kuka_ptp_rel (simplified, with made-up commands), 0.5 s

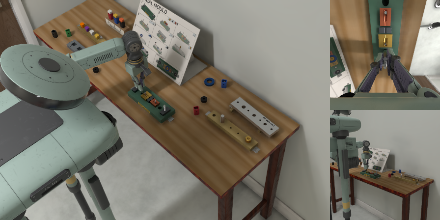R joints -94 98 80 116 79 95 67, 579 247 80, 0 0 -100, -100 0 0, 9. Torso joints 590. Base. Camera -108 -880 1437, 37 53 -76, 75 -66 -9

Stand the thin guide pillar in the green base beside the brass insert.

PTP_REL {A1 0.06, A2 -0.67, A3 1.06, A4 -0.04, A5 0.62, A6 -0.46, A7 0.18}
GRIP(0.0)
